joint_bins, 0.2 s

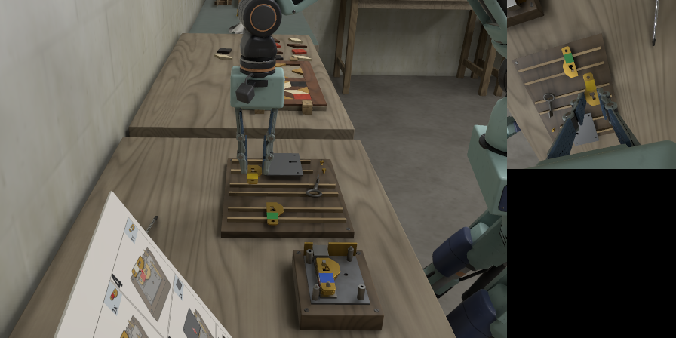R joints -16 35 6 86 -4 59 101, 550 191 90, 1 0 -100, 98 22 1, 28. Torso joints 348. Base. Camera 376 1044 520, 18 -87 -46, -98 -21 1

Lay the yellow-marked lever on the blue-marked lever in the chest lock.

112 122 129 136 128 126 146 34 128 128 128 128
